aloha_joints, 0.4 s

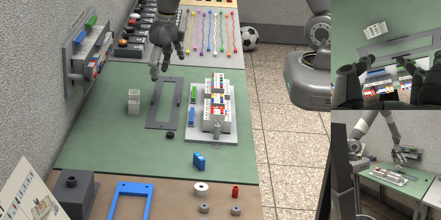R joints 29 27 21 113 -28 44 97, 562 -109 147, 8 -4 -100, -29 -96 1, 58, tips 0 -42 176, 30 124 157, 0 40 178, -30 124 157. Torso joints 821. Camera 417 1530 837, 7 -89 -45, -100 -9 4
[0.508, 0.463, 0.361, 1.978, -0.493, 0.771, 1.697, 0.38, 0.000, -0.042, 0.176, 0.030, 0.124, 0.157, 0.000, 0.040, 0.178, -0.030, 0.124, 0.157, 0.821]

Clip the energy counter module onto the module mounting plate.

[0.504, 0.654, 0.426, 1.777, -0.577, 0.779, 1.380, 0.38, 0.000, -0.042, 0.176, 0.030, 0.125, 0.156, 0.000, 0.040, 0.178, -0.030, 0.124, 0.157, 0.821]
